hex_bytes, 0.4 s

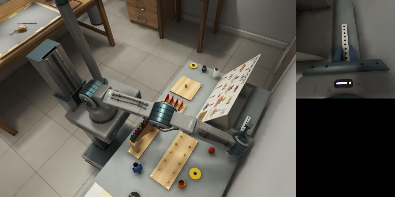R 386 1006 459, 43 67 60, 81 0 -58, 21. Base. Camera 1785, -9 81 57, 99 11 0

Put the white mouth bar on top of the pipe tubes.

99A73B545800800800DF9800800800
